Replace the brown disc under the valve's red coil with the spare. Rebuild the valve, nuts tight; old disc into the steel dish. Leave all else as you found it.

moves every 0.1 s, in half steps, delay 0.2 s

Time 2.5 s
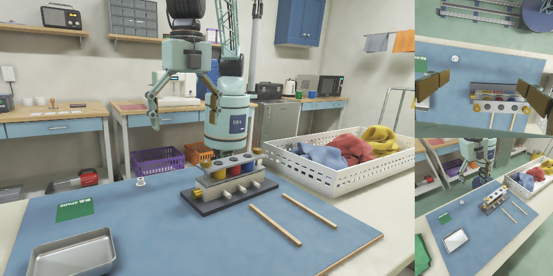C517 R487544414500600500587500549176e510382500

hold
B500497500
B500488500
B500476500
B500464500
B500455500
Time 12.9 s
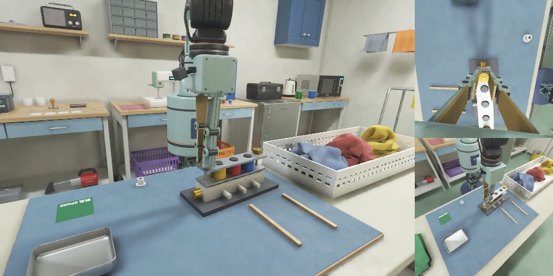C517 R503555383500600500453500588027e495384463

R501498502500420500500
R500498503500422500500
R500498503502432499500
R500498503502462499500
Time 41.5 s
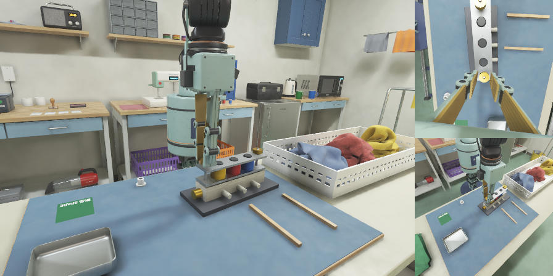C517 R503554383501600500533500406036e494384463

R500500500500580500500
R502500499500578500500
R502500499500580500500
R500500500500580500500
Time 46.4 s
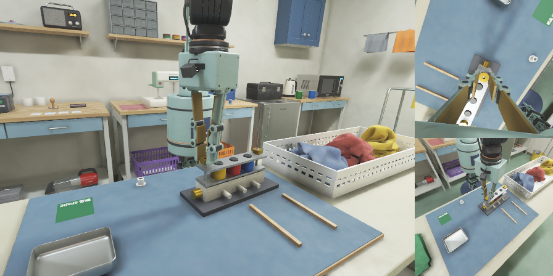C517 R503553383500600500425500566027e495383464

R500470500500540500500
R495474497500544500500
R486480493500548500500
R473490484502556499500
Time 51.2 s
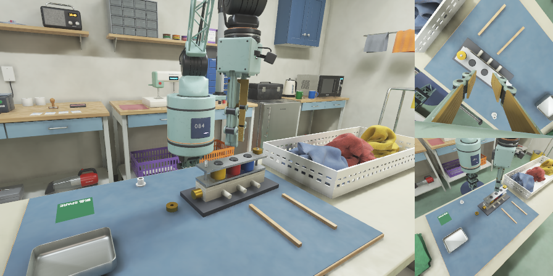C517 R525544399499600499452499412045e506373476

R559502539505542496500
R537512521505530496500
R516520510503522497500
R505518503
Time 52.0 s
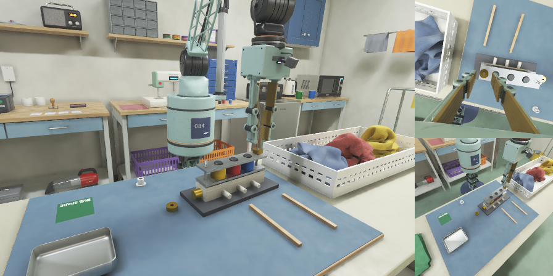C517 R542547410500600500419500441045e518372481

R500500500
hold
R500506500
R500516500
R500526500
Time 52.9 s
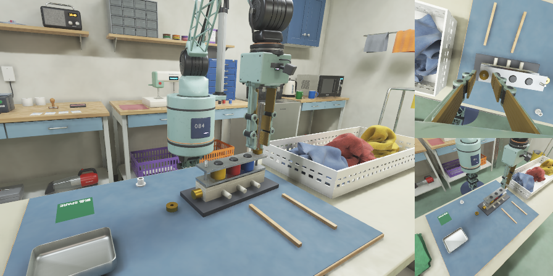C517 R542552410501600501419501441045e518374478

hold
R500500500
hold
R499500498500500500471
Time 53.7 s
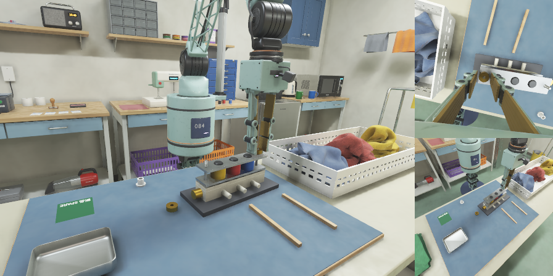C517 R542555410501600500419501441029e519376476

hold
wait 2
R500500500500468500500
R500500500500434500500
R501500502500420500500
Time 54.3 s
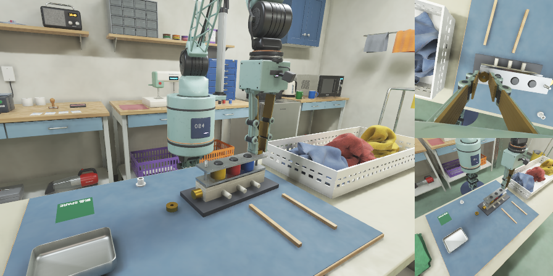C517 R542555410501600500419501441029e519376476

R501500502500420500500
R501500502500422500500
R501500502499422498500
R501500502499422498500
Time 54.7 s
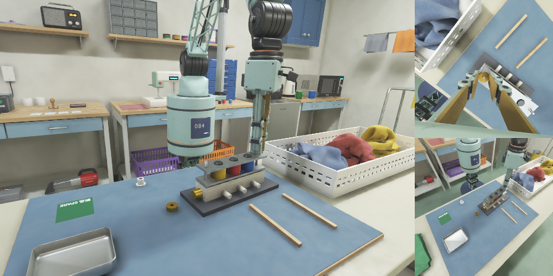C517 R542555410500600501463501407029e519376476

R501500502500422500500
R501500502498422501500
R501500502498422501500
R501500502499422498500
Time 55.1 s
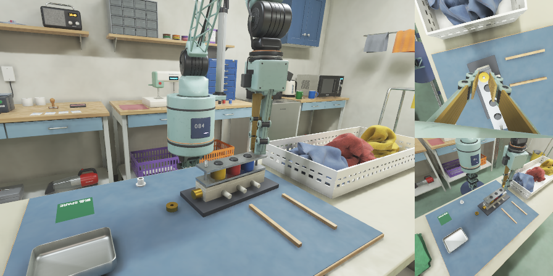C517 R542555410501600501522501402029e519376476

R501500502500422497500
R501500502502422499500
R501500502500422500500
R501500502498422501500
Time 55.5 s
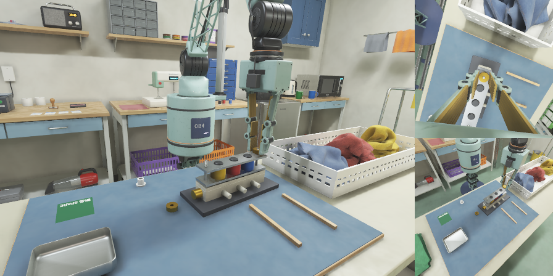C517 R542555410501600500574500432029e519376476

R501500502500422500500
R501500502502422499500
R500500503500422500500
R500500503499422498500
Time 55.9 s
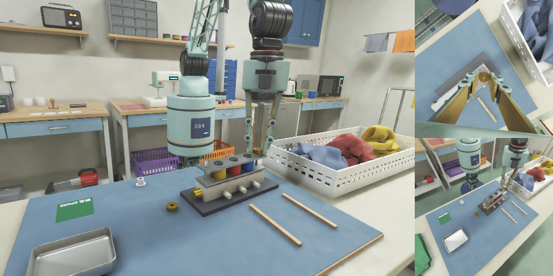C517 R542555410500600500599500486029e519376476

R500500503500422500500
R501500502503422500500
R500500503500422500500
R500500503499422498500
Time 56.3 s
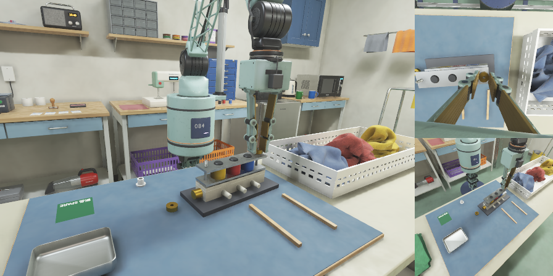C517 R542555410500600500586500552029e519376476

R500500503500422500500
R500500500501422502500
R498500501501422502500
R500500503500422500500
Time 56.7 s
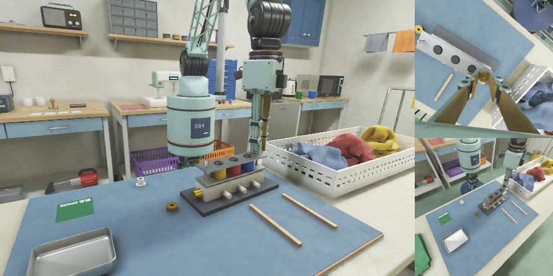C517 R542555410501600500548500588029e519376477

R500500503500422500500
R498500501500422500500
R498500501500422500500
R498500501499422498500
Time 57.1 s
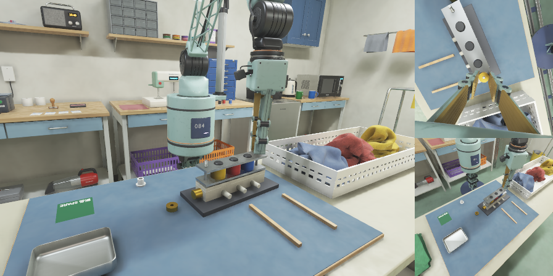C517 R542555410500600500482500598029e519376476

R500500500499422498500
R500500500500422500500
R500500500498422501500
R500500500500422500500
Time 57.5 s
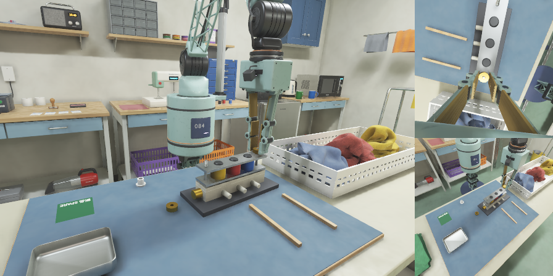C517 R542555410501600500434500575029e519376476

R500500500500422500500
R500500500500422500500
R500500500499432498500
R500500500500462500500
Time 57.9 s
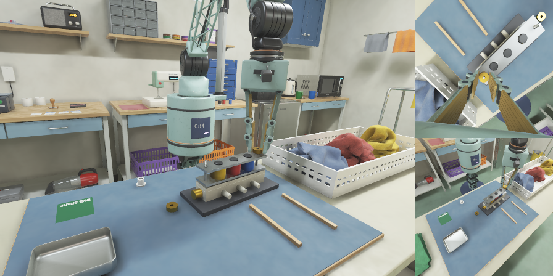C517 R542555410500600501403500525029e519376476

R500500500500490500500
hold
hold
R500500500500504500510
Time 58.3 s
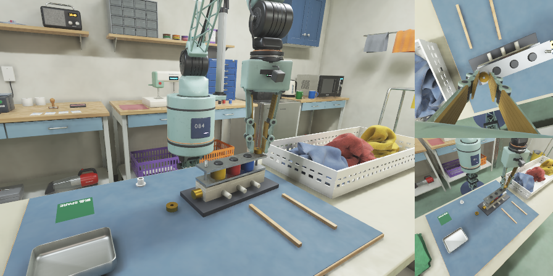C517 R542555410500600500400500493029e519376476

R500500500500512500508
R500500500500538500500
R500500500500566500500
R500500500500578500500
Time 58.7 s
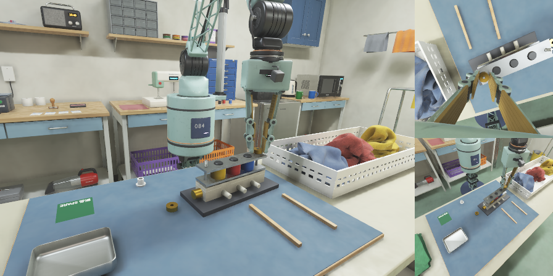C517 R542555410500600500400500501036e519376476

R500498500500580500500
R500498500500580500500
R500500500500580500500
R500502500500580500500
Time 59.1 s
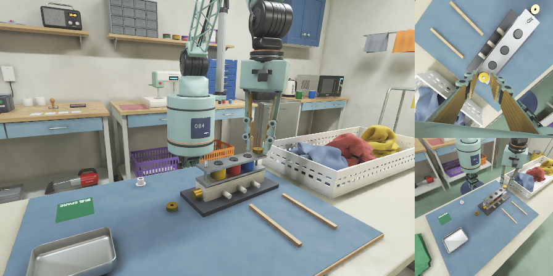C517 R542555410500600500413500550037e519376477

R500500500500580500500
R500500500500580500500
R500500500500580500500
R500500500502580499500
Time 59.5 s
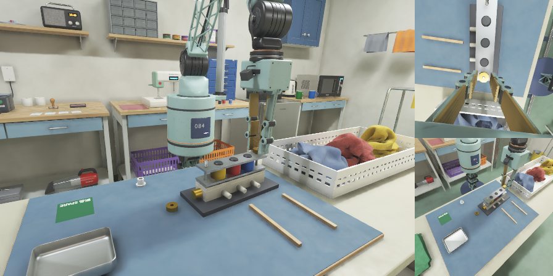C517 R542555410500600500459500591037e519376477

R500500500502580499500
R500500500501580502500
R500500500501580502500
R500500500500578500500
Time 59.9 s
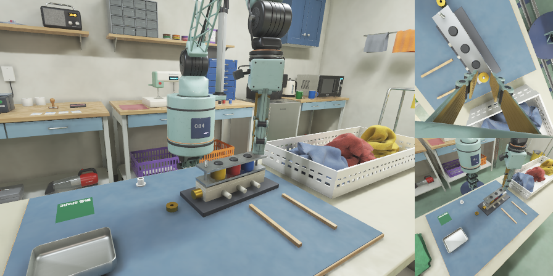C517 R542555410501600500527500596037e519376477

R500500500500578500500
R500500500500580500500
R500500500500580500500
R500500500500580500500
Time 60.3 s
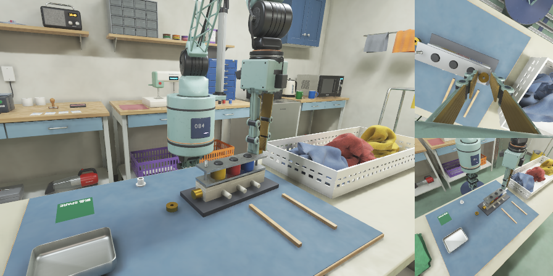C517 R542555410500600500577500563037e519376477

R500500500500580500500
R500500500500580500500
R500500500502580499500
R500500500502580499500
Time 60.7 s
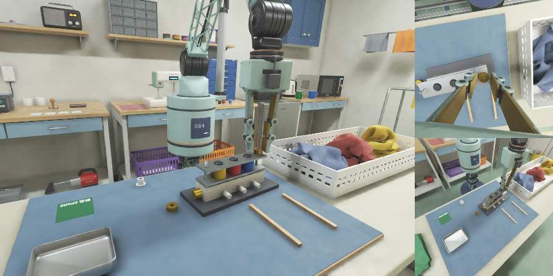C517 R542555410500600500599500514037e519376477

R500500500500578500500
R500500500501578502500
R500500500501580502500
R500500500500580500500
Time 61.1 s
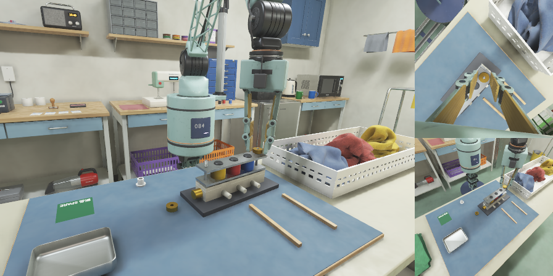C517 R542555410501600500589499454037e519376477

R501500502500580500500
R500500500500580500500
R502500499500580500500
R500500500500578500500
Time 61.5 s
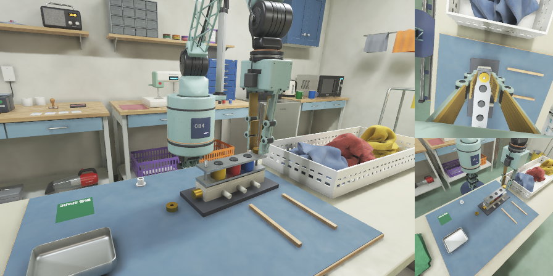C517 R542555410500600500546500411037e519376477

R500500500500580500500
R500500500500580500500
R500500500500580500500
R500500500500576500487
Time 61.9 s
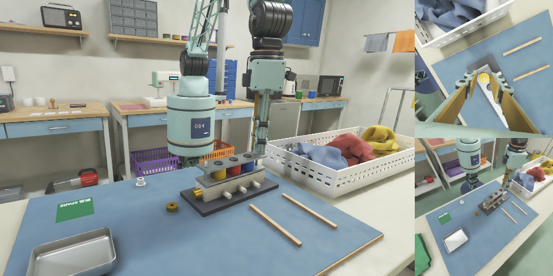C517 R542555410500600500486500401037e519376477

R500500500500552500500
R500500500500522500500
R500500500500508500500
R500500500500500500500
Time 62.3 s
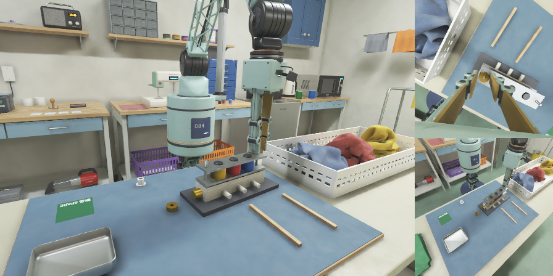C517 R542555410500600500438500421032e519376477

R500500500500472500500
R500500500500440500500
R501500502500424500500
R501500502500422500500
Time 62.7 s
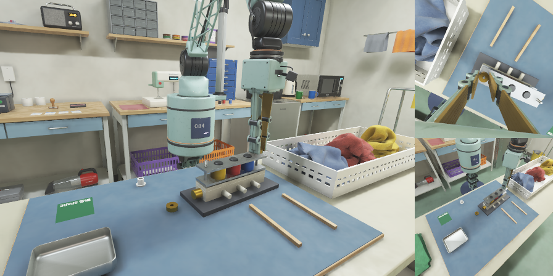C517 R542555410500600500447500415029e519376477

R501500502500422500500
R500500500500420500500
R500500500500422500500
R501500502500422500500
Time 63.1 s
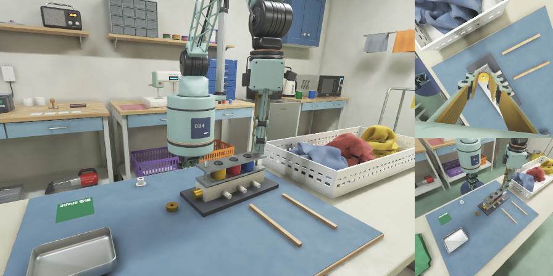C517 R542555410500600500497500400029e519376477

R501500502500422500500
R501500502500422500500
R501500502500422500500
R501500502499422498500
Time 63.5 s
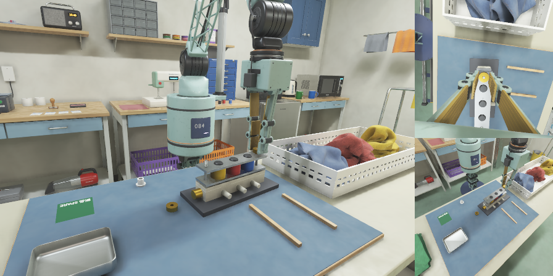C517 R542555410500600500555500416029e519376477

R501500502499422498500
R500500500500422500500
R500500500501422502500
R500500500500422500500
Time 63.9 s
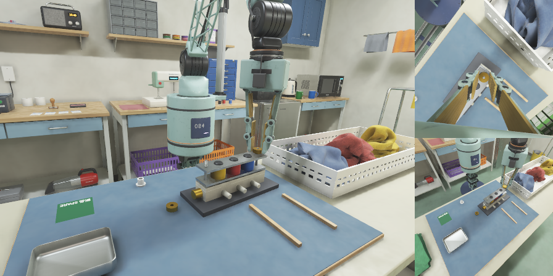C517 R542555410501600500593499462029e519376477

R500500500499422498500
R500500500500422500500
R500500500500422500500
R501500502500422500500
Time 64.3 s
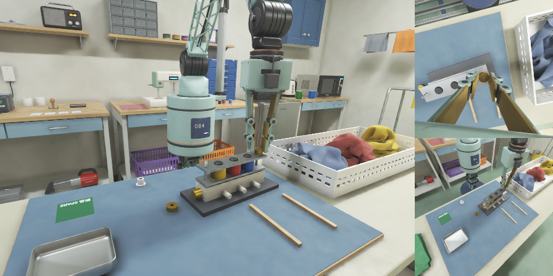C517 R542555410501600500598499522029e519376477

R501500502499422498500
R500500500500422500500
R500500500500422500500
R501500502500422500500
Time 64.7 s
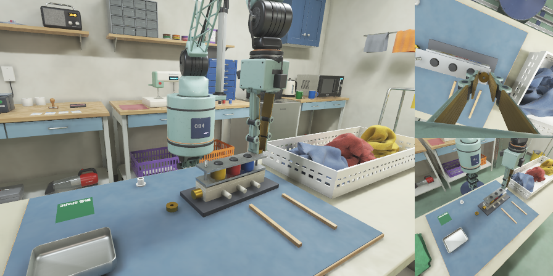C517 R542555410501600500568499573029e519376477

R501500502500422500500
R501500502500422500500
R501500502499422498500
R501500502499422498500
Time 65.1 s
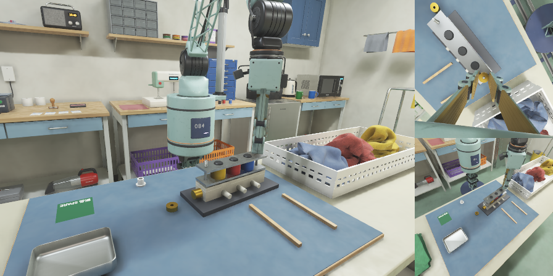C517 R542555410500600501515499599028e519376476

R498500501500422500500
R500500500501422502500
R500500500503422500500
R500500500500422500500
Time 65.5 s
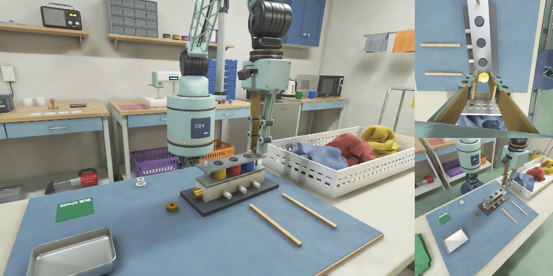C517 R542555410501600499456501590027e519376477

R500500500500422500500
R500500500498422501500
R500500500500422500500
R500500500500422500500
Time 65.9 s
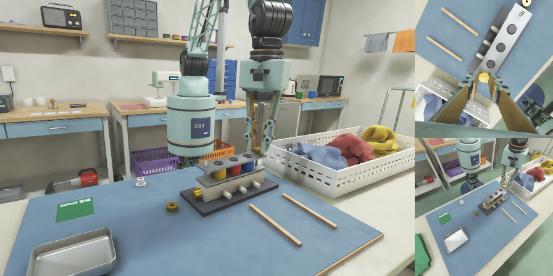C517 R542555410500600500413500549027e519376477

R500500500500440500500
R500500500500472500500
hold
hold
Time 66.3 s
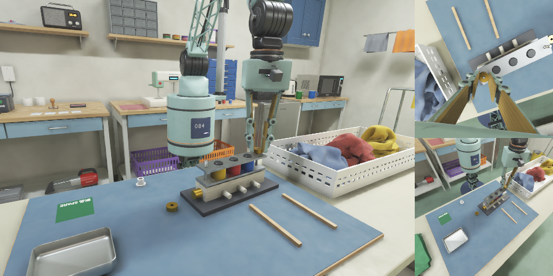C517 R542555410500600500400500496027e519376477

R500500500500504500510
R500500500500510500500
R500500500500538500500
R500500500500566500500
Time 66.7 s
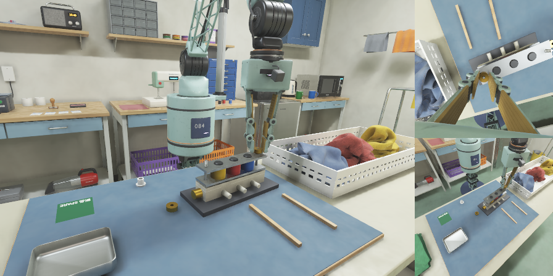C517 R542555410500600500400500494027e519376477

R500500500500580500500
R500500500500580500500
R500500500500580500500
R500500500500580500500
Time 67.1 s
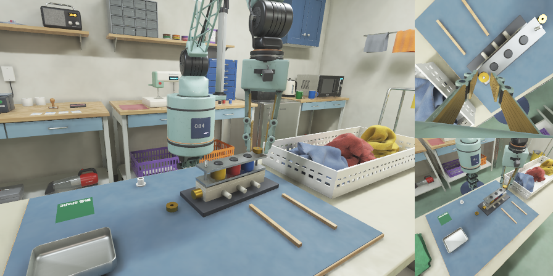C517 R542555410500600500407500536037e519376477

R500500500500580500500
R500500500500580500500
R500500500500580500500
R500500500500578500500
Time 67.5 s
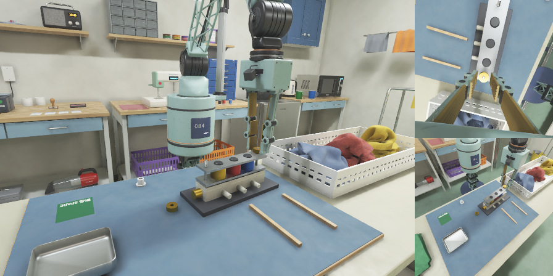C517 R542555410500600500452500588037e519376477

R500500500500580500500
R500500500503580500500
R500500500503578500500
R500500500500580500500
